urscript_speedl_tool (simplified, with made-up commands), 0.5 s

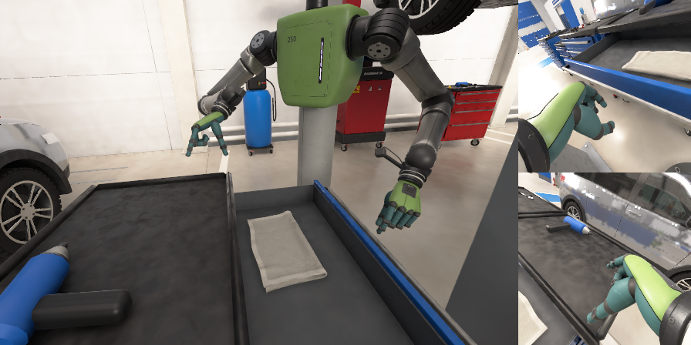R -169 228 687, 4 91 -41, -85 -18 -49, 72, tips 15 -13 123, 15 106 124, 7 44 74, -10 41 66, -21 39 60. L 316 405 532, -39 92 0, 38 16 91, 19, tips 15 -23 124, 15 -71 125, 6 -43 74, -10 -40 66, -22 -39 59. Camera 1163, -2 40 92, 100 4 0

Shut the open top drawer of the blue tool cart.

right: speedl(in_tool([0.000, 0.000, 0.000, 0.00, 0.00, 0.00]), a=5)
right: rq_move(62)
right: set_thumb([0.000, 0.000, 0.000])
right: set_index([0.000, 0.000, 0.000])
right: set_middle([0.000, 0.000, 0.000])
right: set_ring([0.000, 0.000, 0.000])
right: set_little([0.000, 0.000, 0.000])
left: speedl(in_tool([0.029, -0.020, 0.014, 0.00, 0.00, 0.00]), a=5)
left: rq_move(204)
left: set_thumb([0.000, 0.000, 0.000])
left: set_index([0.000, 0.000, 0.000])
left: set_middle([0.000, 0.000, 0.000])
left: set_ring([0.000, 0.000, 0.000])
left: set_little([0.000, 0.000, 0.000])
